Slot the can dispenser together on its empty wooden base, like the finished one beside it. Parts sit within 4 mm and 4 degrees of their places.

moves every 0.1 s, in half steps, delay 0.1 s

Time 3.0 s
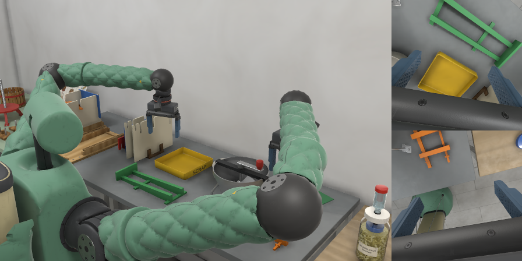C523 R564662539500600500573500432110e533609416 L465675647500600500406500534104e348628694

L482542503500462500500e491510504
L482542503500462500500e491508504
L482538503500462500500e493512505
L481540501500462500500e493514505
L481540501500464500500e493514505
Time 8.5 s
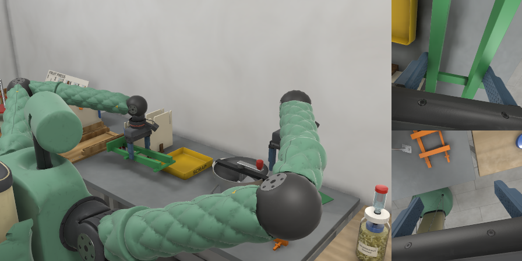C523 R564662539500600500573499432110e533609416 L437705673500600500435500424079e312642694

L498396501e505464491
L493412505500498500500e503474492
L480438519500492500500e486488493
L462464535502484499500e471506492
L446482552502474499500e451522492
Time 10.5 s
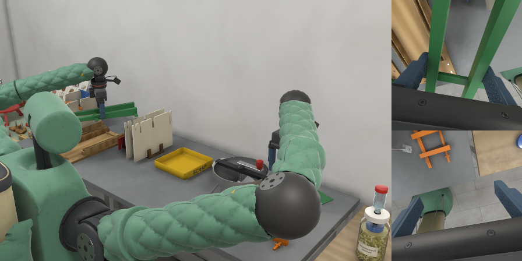C523 R564662540500600499573499432110e533609417 L388679721498600507536507407079e273656678

L447548550503468501500
L449568549503468501500
L449580549503470501500
L450580548503472501500
L452576546502474504500
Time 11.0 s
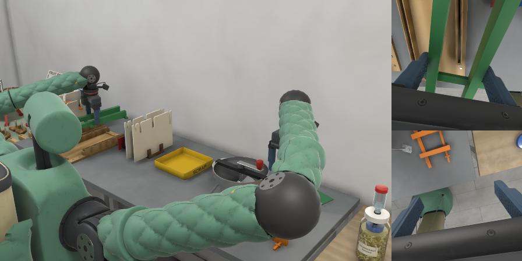C523 R564662540500600499573499432110e533609417 L374696735495600507562509422079e266666674

L451574544501476502500
L457568537503480501500
L468554528503486501500
L484538513
L495524504
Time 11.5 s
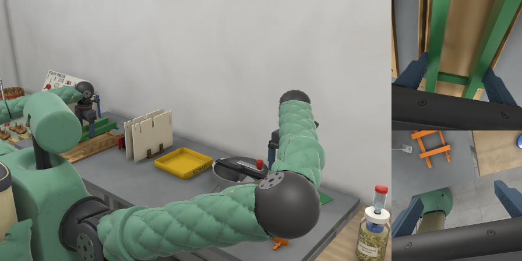C523 R564662540500600499573499432110e533609417 L363715746492599507575510435079e263671672

L501508497
hold
hold
hold
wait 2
L503494497
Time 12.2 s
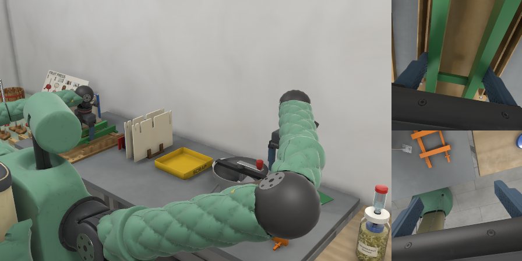C523 R564662540500600499573499432110e533609417 L363718746492599507575511434079e262671672

hold
hold
L500494496
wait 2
L501498497500498500500
L504500498
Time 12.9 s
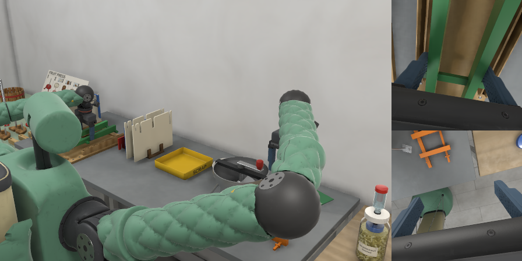C523 R564662540500600499573499432110e533609417 L363718746492599507575510435079e263671672

L504506498
L501512497
L502512495
L504508494
L502508495
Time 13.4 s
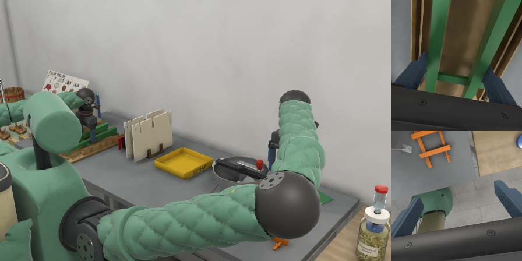C523 R564662540500600499573499432110e533609417 L364721746492599507575510435079e263671673

L500514496499500498500
L501520497494500491500
L499524498490500487500
L499518498492500490500
L499512498495500493500
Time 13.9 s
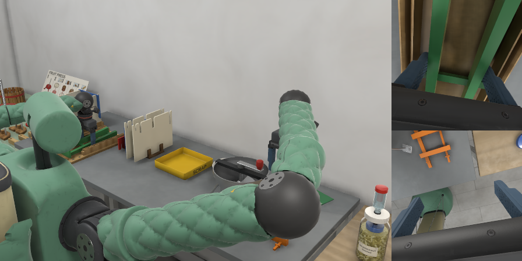C523 R564662540500600499573499432110e533609417 L364727746498600502576503435079e262673672

hold
L499498498
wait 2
L499496498500500500510
L499496498500500500509
hold
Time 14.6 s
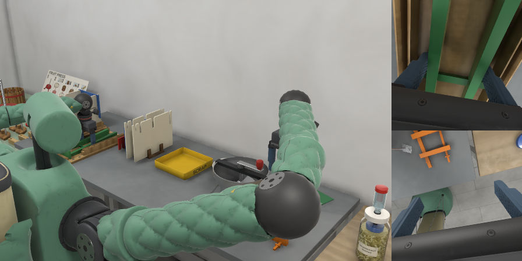C523 R564662540500600499573499432110e533609417 L364728746500600500576500435079e262673672

hold
hold
hold
L498472496
L500446496e508484503
L509422494
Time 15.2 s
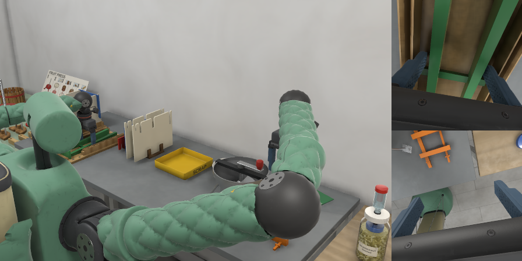C523 R564662540500600499573499432110e533609417 L364725746500600500576500435088e262673671

L519408492500500500460
L547414487500500500460
L572428481500500500460e550450534
L588436477500500500477e561440538
L594432477e568440539
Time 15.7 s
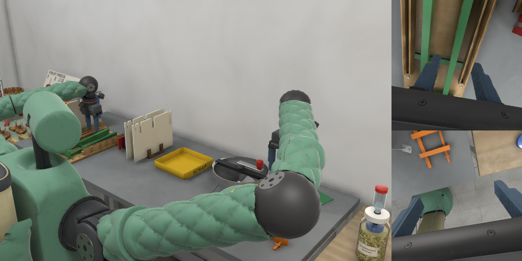C523 R564662540500600499573499432110e533609417 L375706743500600500576500435048e267666676

L595434474e572446540
L591440474e573446535
L591438474
L590440476
L593442475
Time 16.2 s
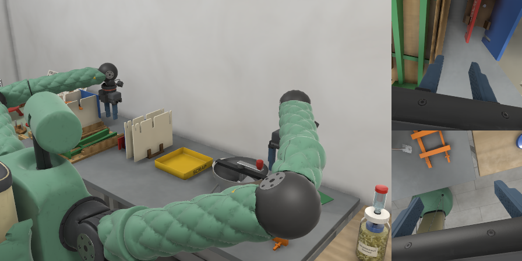C523 R564662540500600499573499432110e533609417 L401689737500600500576500435040e284651684

L592450476e583448524
L595460474e587450523
L593472475e586458521
L580490478e577472519
L562502483e562484514
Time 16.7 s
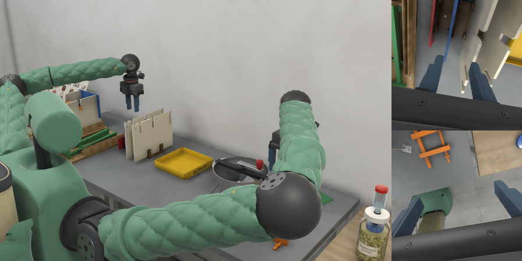C523 R564662540500600499573499432110e533609416 L429679730500600500576500435040e309637691

L533512491e539496510
L509518496
L497512499
hold
hold
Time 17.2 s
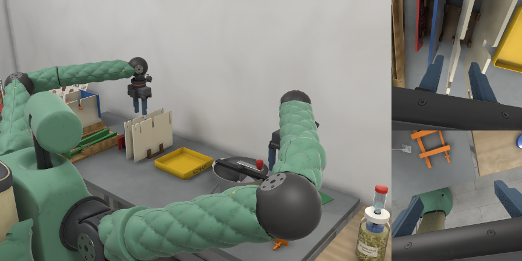C523 R564662540500600500573499432110e533609416 L433682729500600500576500435040e312637692

hold
hold
L497498499
L496498500
hold
L497498499
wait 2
L499516498
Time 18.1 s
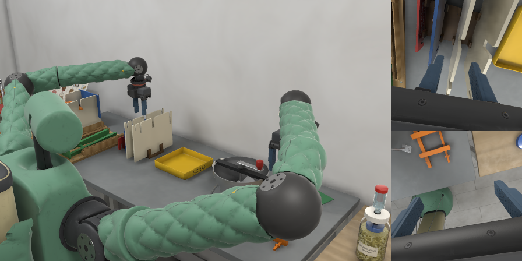C523 R564662540500600500573499432110e533609416 L433682730500600500576500435040e312637692

L499536498
L498550501
L498550501
L497538499
L498522496500500500460e512502504
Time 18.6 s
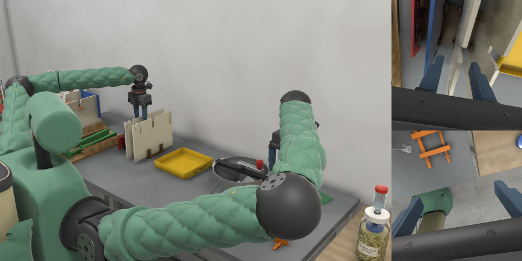C523 R564662540500600499573499432110e533609416 L433693730500600500576500435040e311642693

L498510496
hold
hold
L498498501
hold
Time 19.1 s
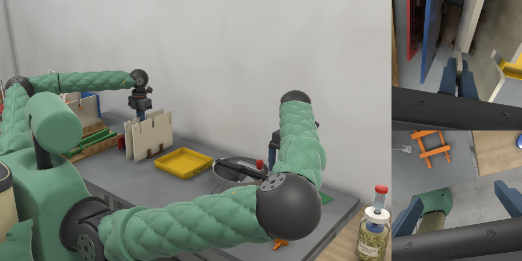C523 R564662540500600500573499432110e533609416 L433696729500600500576500435006e312641693

hold
hold
hold
L499478498
L497454499
L496424500
